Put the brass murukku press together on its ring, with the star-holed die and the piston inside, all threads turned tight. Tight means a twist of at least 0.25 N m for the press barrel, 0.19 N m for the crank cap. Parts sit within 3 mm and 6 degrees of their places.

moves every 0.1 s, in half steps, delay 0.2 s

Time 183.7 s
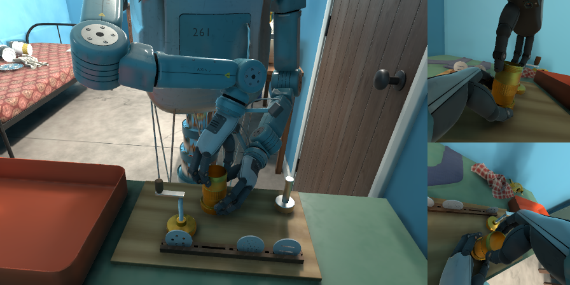C530 R503596378508600505425509435046t515516625i522576625m505578625e450533378 L503615380421553468476520595059t517485625i521409625m505414628e563577482

Rt507521496i499489498m499493499
Rt502507500i500496500m500498500
Rt500499500i500501500m500501500
Rt500499500i500501500m500501500
Rt500499500i500502500m500502500
Rt500498500i500502500m500502500
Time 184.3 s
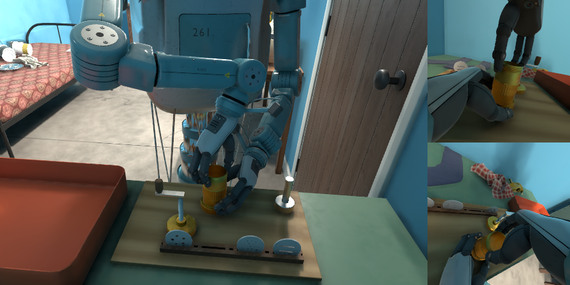C530 R503596378508600505425509435049t514514625i522577626m505579625e450533378 L503615380421553468476520595059t517485625i521409625m504414628e563577482

R500500500t500494500i499505500m500505500
Rt501493500i499509500m500507500
Rt501495500i499507500m500505500
Ri500503500
R500496500
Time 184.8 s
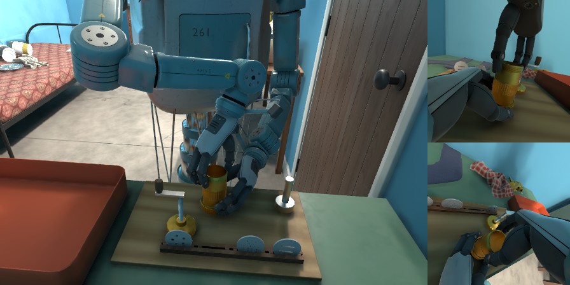C530 R503596378508600506424510436060t514509625i521583626m505584625e450534378 L503615380421553467475521594059t518486625i521409625m504415627e562577483

R500480500t500501500e503478490
R504462499500498500500e511458484
R531458500499488502500e537444485
R562466500497478503500e563450498
R585482500496468505500e580466511
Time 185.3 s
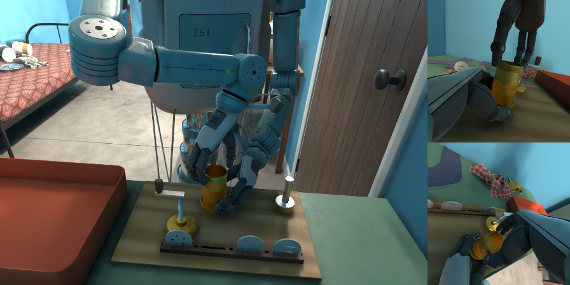C530 R503592378508600506424510435064t515507625i521586626m504586625e450529376 L503615380422553467475521594059t518486625i521409625m504415627e562578483

R597496502495464505500e583482523
R601506501495460505500e581494530
R601510501493460502500e570514540
R597514502493462502500e558536545
R589516501494466500500e549544547
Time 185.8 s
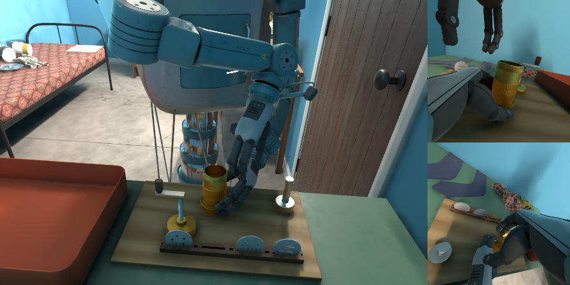C530 R524588378502600504444505417064t515507625i521586626m504586625e470522379 L503615380422553467475521594059t518486625i521409625m504415627e561578483

R570514501496474501500e537538539
R550510499496480499500e525526530
R525506501e510516515
R508504500
hold
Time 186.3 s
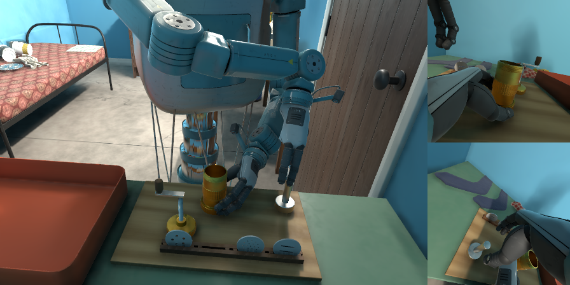C530 R544592378499600500468500405064t515508625i521586626m504586625e482530390 L503615380422553467475521594059t518486625i521409625m504415627e562578483

R500500500500500500500
hold
hold
R500514500t500504500i500495500m500494500e496516505
R500526500t500510500i500489500m500489500e495528511
R499528502t500510500i500488500m500488500e494526513
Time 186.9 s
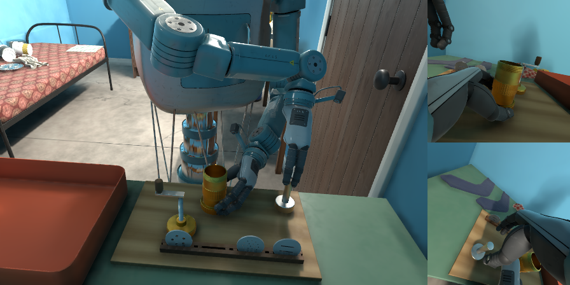C530 R545592378500600500470500405064t515508625i521586626m504586625e482530391 L503615380422553467475521594059t518486625i521409625m504415627e562578483

R499522502500498500500t500509500i500495500m500495500
R498514499t500503500i500496500m500496500
R498506499t500503500
Rt500504499i500495499m500497499
Rt500502500i500499500m500499500
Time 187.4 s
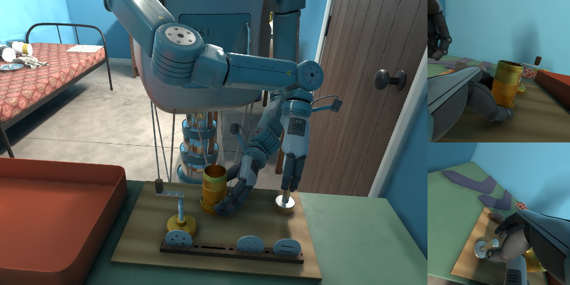C530 R545597378500600500471500404041t515519625i521575626m505574625e482535393 L503615380422553467475521594059t518486625i521409625m504415627e562578483

hold
Rt500504500i500496500m500496500
Rt500505500i500495500
Rt500506500i500495500m500495500
Rt500505500i500495500m500496500
Rt500505500i500495500m500496500
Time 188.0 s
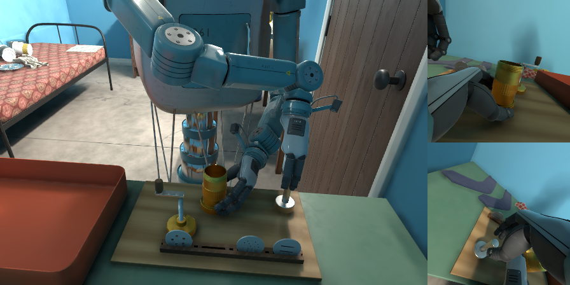C530 R545597378500600500471500404031t515524625i521569625m505570625e482535393 L503615380422553467475521594059t518486625i521409625m504415627e562578483

Rt500505500i500495500m499495500
Rt500505500i500495500m499496500
Rt500505500i500495500m500495500
Rt500505500i500494500m500495500
Rt500500499i500499499m500495500
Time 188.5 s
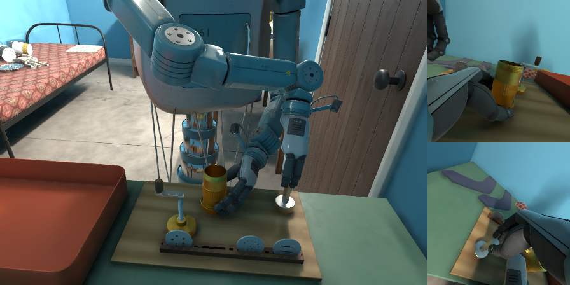C530 R545597378500600500471500404017t516531625i521562626m504563625e482535393 L503615380422553467475521594059t518486625i521409625m504415627e562578483

Ri500500499m500495500
Rt500508498i500495499m500500499
Rt501516496i499491498m500499499
Rt501519495i499489497m500498498
R500488500m501496498
